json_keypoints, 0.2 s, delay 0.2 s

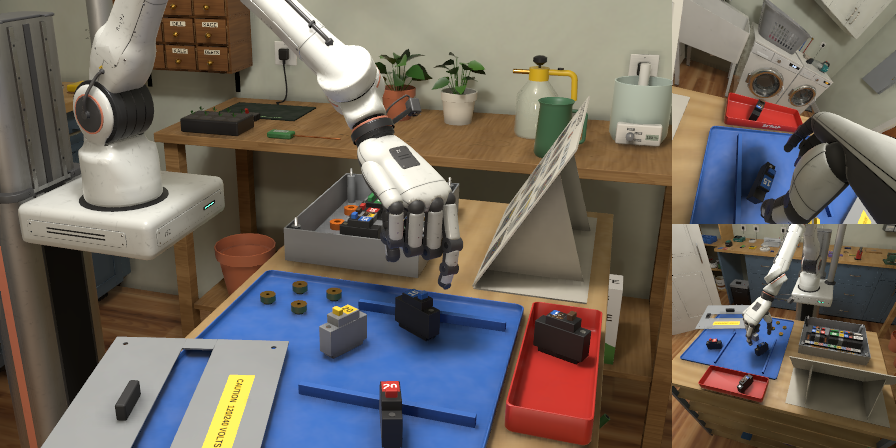R 696 -165 124, 0 1 -100, 83 -55 0, 63, tips 21 9 177, 21 124 178, 9 62 105, -14 57 94, -30 56 84. Base. Camera 951 -1203 599, -32 87 -36, 94 34 -2
{"arm": {"points": [695.8, -166.5, 243.6, 661.3, -142.4, 123.7, 730.5, -188.4, 123.4], "thumb": [21.3, 8.7, 176.7], "index": [20.9, 124.0, 178.1], "middle": [9.1, 62.0, 105.0], "ring": [-14.2, 57.3, 93.6], "little": [-30.1, 55.6, 84.4]}, "base": [0.0, 0.0, 0.000]}

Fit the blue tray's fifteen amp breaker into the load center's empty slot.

{"arm": {"points": [696.0, -165.5, 238.5, 660.5, -142.5, 118.8, 729.8, -188.6, 118.3], "thumb": [21.9, 8.2, 176.7], "index": [21.0, 124.5, 178.0], "middle": [9.1, 62.2, 104.5], "ring": [-14.3, 57.3, 93.4], "little": [-30.2, 55.6, 84.3]}, "base": [0.0, 0.1, 0.000]}
